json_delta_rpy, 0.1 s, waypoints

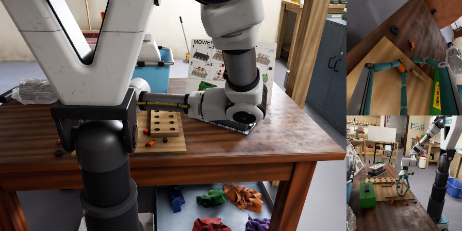R 437 188 28, 18 68 -71, 93 11 35, 38, tips 0 -20 199, 33 19 199, -17 8 199. Base. Camera -447 -154 596, 88 2 -47, 3 -100 0

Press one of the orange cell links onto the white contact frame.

{"arm": {"position": {"x": 4.6, "y": -17.3, "z": 31.7}, "rotation": {"roll": 0.0, "pitch": 0.0, "yaw": 0.3}, "grip": 0.13, "thumb": {"thumb_x": 0.0, "thumb_y": 6.3, "thumb_z": -1.8}, "index": {"index_x": 0.1, "index_y": 0.0, "index_z": -0.1}, "middle": {"middle_x": 6.6, "middle_y": -9.5, "middle_z": -3.3}}}
